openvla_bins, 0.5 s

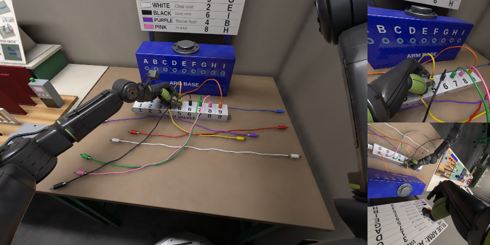R 76 -393 384, -10 -20 98, -69 72 8, 15, tips 15 26 124, 15 68 125, 7 43 74, -10 40 66, -22 40 59. L -21 -82 669, 69 52 50, -11 76 -64, 0, tips 19 -38 124, 16 -60 126, 6 -45 62, -10 -43 56, -22 -42 50. Base. Head -8 49. Camera 506, 0 -66 -75

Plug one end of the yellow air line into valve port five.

128 127 129 128 128 128 39 128 128 128 128 128 128 128 128 128 128 128 128 128 128 128 129 112 118 128 128 128 0 128 128 128 128 128 128 128 128 128 128 128 128 128 128 128 128 128 128 128 128
